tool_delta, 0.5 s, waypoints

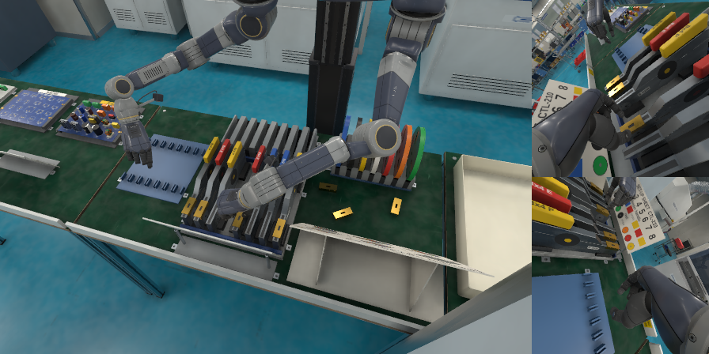R -440 774 654, -16 98 -8, 46 0 -89, 16, tips 15 25 124, 15 68 125, 6 43 74, -10 40 66, -21 39 59. L -138 798 461, 0 100 0, 95 0 -31, 16, tips 16 -25 124, 17 -68 126, 7 -44 64, -10 -42 57, -22 -41 51. Base. Camera 1716, -5 80 59, 100 7 0

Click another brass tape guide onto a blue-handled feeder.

R500500500500500500499t500500500i500499500m500500500r500500499l500500500 L500500450500500500499t499500500i498499500m499501509r500502508l500502507 B500500500
